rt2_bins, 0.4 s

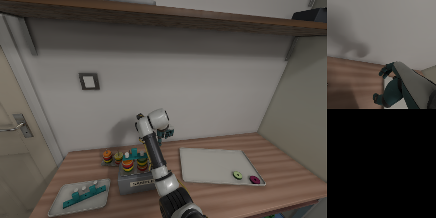R 584 -350 156, 0 1 -100, 63 -78 -1, 52, tips 15 13 124, 24 80 125, 6 80 125, -10 40 66, -21 39 59. Base. Camera 111 -51 622, 76 -48 -44, -52 -86 4

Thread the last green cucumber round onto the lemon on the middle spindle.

0 89 60 119 128 127 80 118 128 128 128 128 128 128 128 128 128 128 128 128 128 128 128 128 128 128
